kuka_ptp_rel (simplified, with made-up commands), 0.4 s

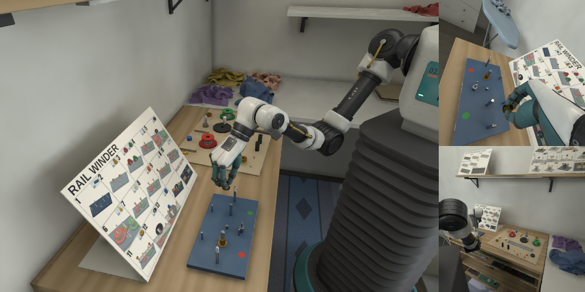R joints 31 5 97 11 -86 -8, 583 -238 112, 4 1 -100, 98 17 5, 7, tips 15 36 124, 24 58 126, 6 58 125, -10 42 56, -22 41 51. Torso joints 345. Base. Camera 936 280 642, -45 -71 -54, -85 53 0

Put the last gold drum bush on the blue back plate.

PTP_REL {A1 -0.98, A2 -5.12, A3 -2.23, A4 -4.89, A5 3.87, A6 -0.74}
GRIP(0.0)
